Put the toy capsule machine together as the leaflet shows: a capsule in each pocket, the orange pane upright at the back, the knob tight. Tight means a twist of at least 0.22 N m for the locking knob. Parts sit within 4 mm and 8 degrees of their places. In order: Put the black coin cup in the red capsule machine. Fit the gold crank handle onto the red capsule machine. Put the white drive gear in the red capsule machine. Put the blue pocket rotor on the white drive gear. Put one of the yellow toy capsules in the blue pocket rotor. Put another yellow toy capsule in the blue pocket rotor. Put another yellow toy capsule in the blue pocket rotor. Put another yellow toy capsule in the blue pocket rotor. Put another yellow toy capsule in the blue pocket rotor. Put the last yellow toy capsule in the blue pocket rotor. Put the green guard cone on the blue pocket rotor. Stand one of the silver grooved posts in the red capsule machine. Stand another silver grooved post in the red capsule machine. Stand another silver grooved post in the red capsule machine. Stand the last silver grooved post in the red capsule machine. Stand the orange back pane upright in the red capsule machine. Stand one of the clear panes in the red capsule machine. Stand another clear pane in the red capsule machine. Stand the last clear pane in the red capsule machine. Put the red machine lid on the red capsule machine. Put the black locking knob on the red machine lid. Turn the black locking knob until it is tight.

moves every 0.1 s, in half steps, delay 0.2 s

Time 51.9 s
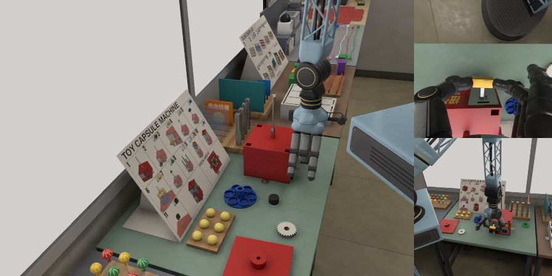C531 R569675495503600495459496409037t500468657i530601674m500529659r470604673e579490488

hold
R502498501
hold
hold
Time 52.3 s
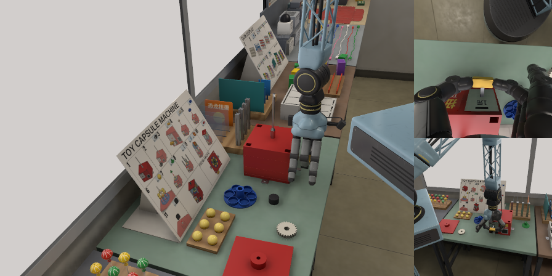C531 R569677495503600496461497408037t500468657i530601674m500529659r470604673e576493489

hold
hold
hold
R497504501502498501500
R496506503503496502500
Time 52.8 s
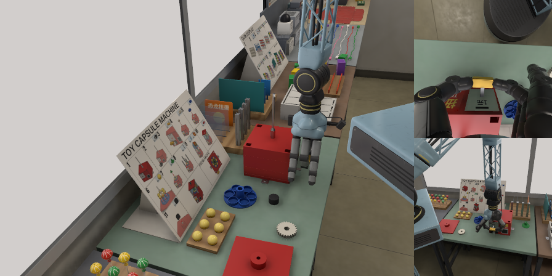C531 R569677495503600496461497408037t500468657i530601674m500529659r470604673e576493489

R495506502503498502500
R495506502
hold
R496504503
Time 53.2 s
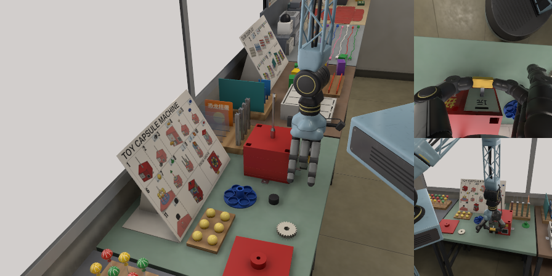C531 R568678496501600497463498407037t500468657i530601674m500529659r470604673e574494489

R496504503
R497504501
R497502501
R496500503
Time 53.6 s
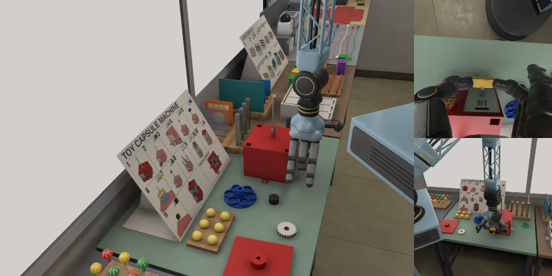C531 R567679496502600498462498407037t500468657i530601674m500529659r470604673e573495489

R494500503
R493498505
hold
hold
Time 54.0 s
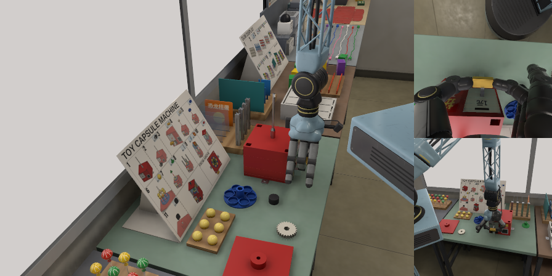C531 R567679496502600497462498407037t500468657i530601674m500529659r470604673e573496489

hold
R497498501
R498496499
R500496500
hold
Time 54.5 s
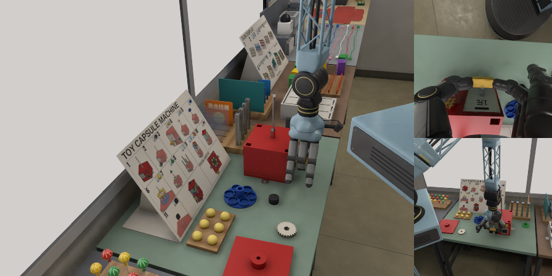C531 R567679496501600498462498407037t500468657i530601674m500529659r470604673e573495489

R501498503
R500500504
hold
R499502502
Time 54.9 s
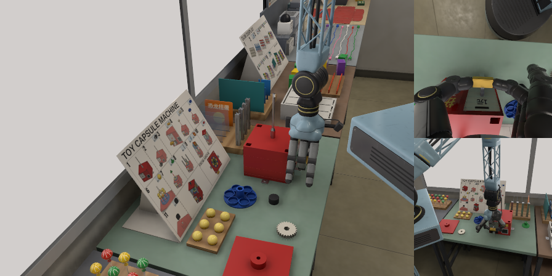C531 R567679496501600498462498407037t500469657i530601674m500529659r470604673e573495489

R499504502
hold
R498502499
hold
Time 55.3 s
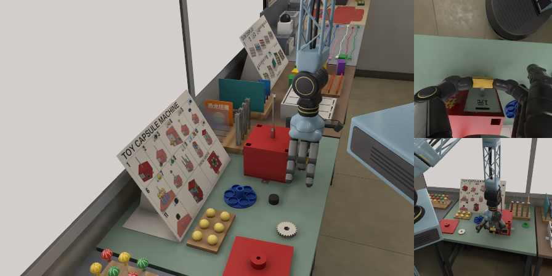C531 R567679497501600498462498407037t500469657i530601674m500529659r470604673e573495489

R497500496
hold
R498498499
R500496500
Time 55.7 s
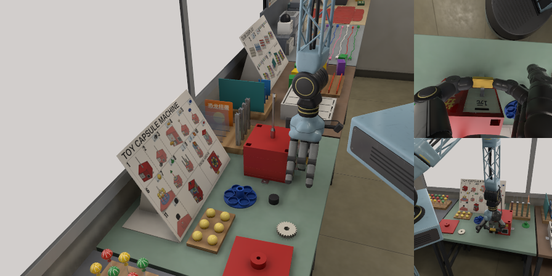C531 R567680496501600498462498407037t500469657i530601674m500529659r470604673e573496489

hold
R500496500
R499498502
R499500502t500517492i500499500m500475489r500504498
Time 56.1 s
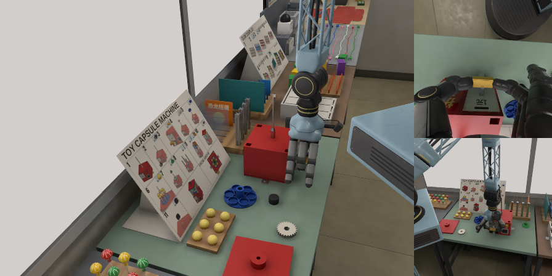C531 R567679496501600498462498407037t500468657i530601674m500529659r470604673e573495489

R496502503
R495500504
Ri500497501
Rm500474488r500499501
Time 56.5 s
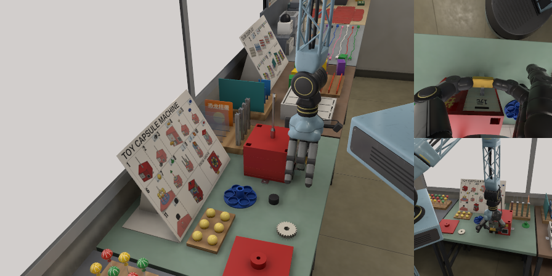C531 R566679496502600498462498407037t500469657i530600674m500529660r470607671e573495489

hold
Ri500497501
Rr500500499
R497498501
R495498502r500500499
R492498502r500494503
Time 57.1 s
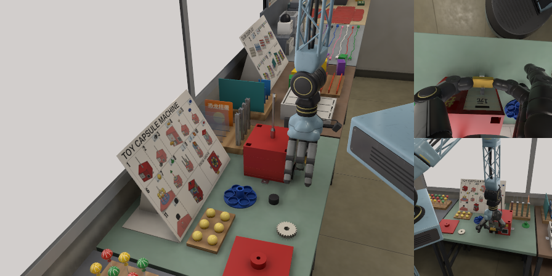C531 R566679497502600498462498407037t500469657i530595676m500529660r470606672e573495489

R494500503501500503500r500492505
R494500503503500506500
R494498503505500512500r500495502
R494498503509500521500r500499500
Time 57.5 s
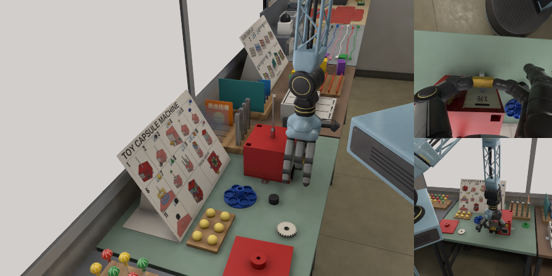C531 R565679497501600498462498407037t500469657i530595676m500529660r470602673e573496489

R494498503512500527500
R495498502510498526500r500497501e550506530
R494498503508498523500
R494498503506500515500
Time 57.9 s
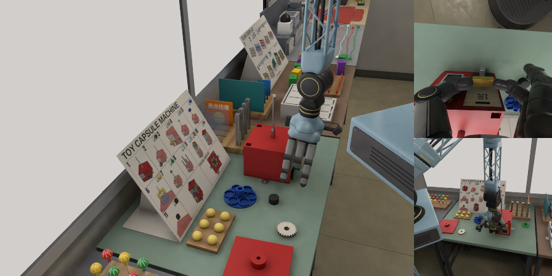C531 R563680498489599503463499407037t500469657i530595676m500529660r470598675e577496492

R495498502t500513495m500480492r500499500
R496498500t500504499m500492498r500501500
R501500498t500499500m500499500r500502499
R505500498m500500499
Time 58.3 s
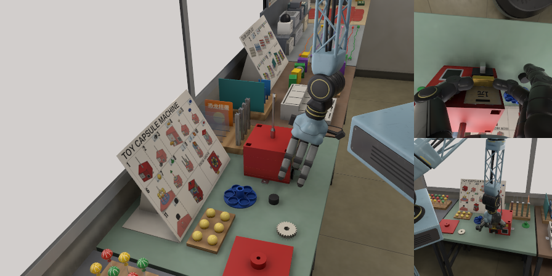C531 R561679499478597507463499407037t500469657i530595676m500529660r470594676e583497495

Rt500499499m500500499
R504500497t500499499m500500499
Rt500497500m500502500
Rt500496500m500503500
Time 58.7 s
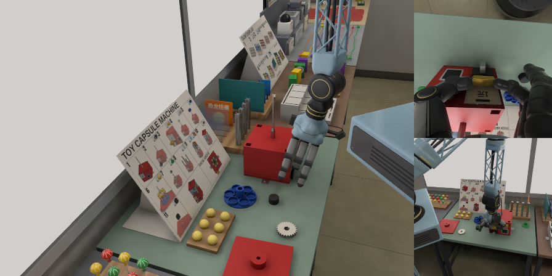C531 R562679499478597507463498407041t500467658i530595676m500531660r470596675e583497496

Rt500496500
Rt500498500i500507497r500507497
Ri500518490r500515492
Ri500520489r500517490
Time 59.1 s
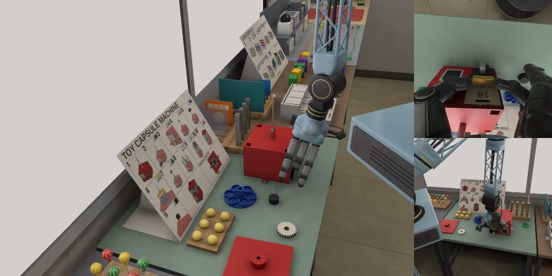C531 R562679498478597507463498407046t500464657i530595676m500534660r470596675e583497496

R503500499i500518488r500516489
Rt500501501i500516488m500499500r500516488
R503500499t500504501m500495500
hold
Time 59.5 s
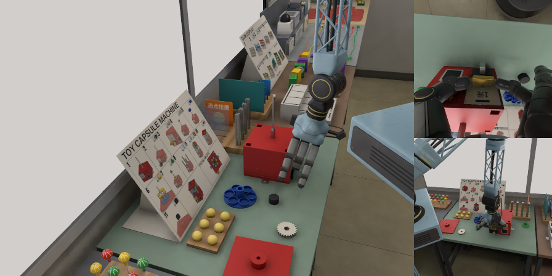C531 R562679498478597507463498407048t500463657i530614666m500534660r470613666e583497496

Rm500495500
Rt500504500m500499500r500501499
Rt500507498i500498501m500490496r500498502
Rt500513495i500495504m500480491r500494505
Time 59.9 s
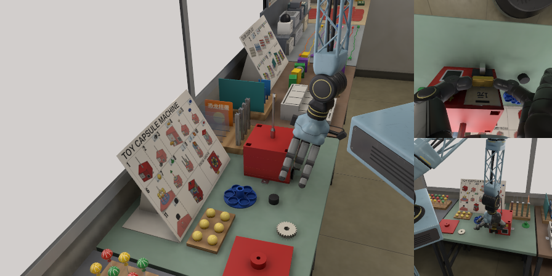C531 R563679498478597507463498407041t500466658i530625657m500531661r470624658e583497496

Rt500517492i500492507m500472485r500493506
Ri500492506m500474487r500492506
Rt500517492i500492506m500474487r500492506
Ri500492506r500492506
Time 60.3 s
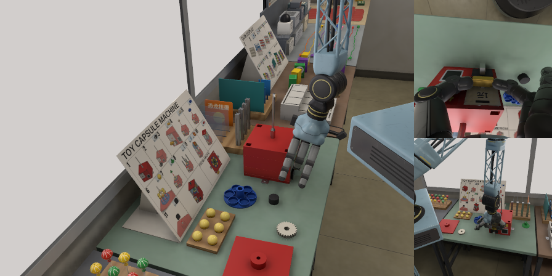C531 R563679498478597507463498407037t500468658i530620661m500529659r470619662e583497496

Rt500517492i500492505m500474488r500492505
Ri500492505r500492505
Ri500492505r500492505
R497498501i500492505r500492505
